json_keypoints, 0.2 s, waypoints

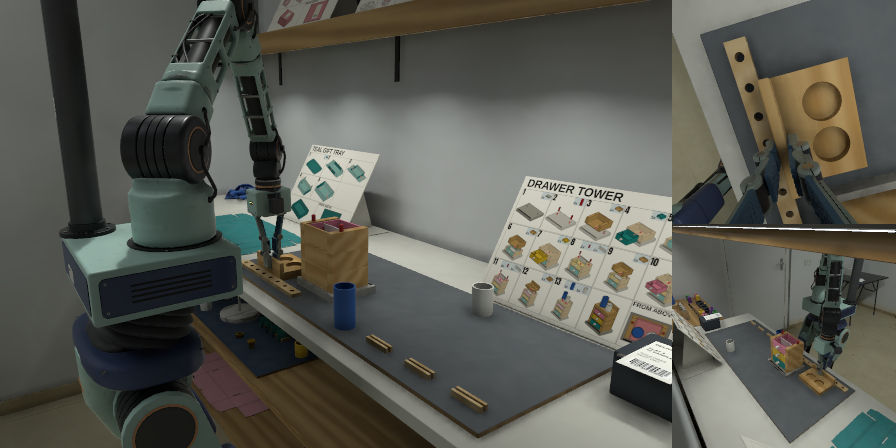R 362 327 52, 1 0 -100, 100 -2 1, 11. Base. Camera -213 -849 466, 53 81 -24, 83 -55 -1
{"arm": {"points": [361.2, 327.2, 172.4, 346.3, 327.1, 52.3, 377.6, 326.6, 52.5]}, "base": [0.0, 0.0, 0.000]}

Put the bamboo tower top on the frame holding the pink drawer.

{"arm": {"points": [361.4, 327.4, 203.9, 352.2, 327.4, 83.8, 372.2, 327.0, 84.0]}, "base": [-0.2, 0.2, 0.000]}
